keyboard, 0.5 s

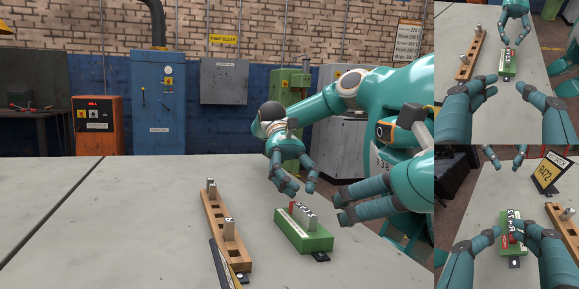R 176 188 496, 12 55 -82, -99 -1 -15, 18, tips 0 -17 145, 12 18 146, -12 18 146. L 198 148 314, -16 63 76, 98 0 20, 30, tips 0 24 145, 12 -23 146, -12 -23 147. Base. Camera 273, 1 21 98, 100 -3 0

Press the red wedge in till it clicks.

R> d6 f2 i1 q1 z3 thumb 0 -1 0 index 0 1 0 middle 0 1 0
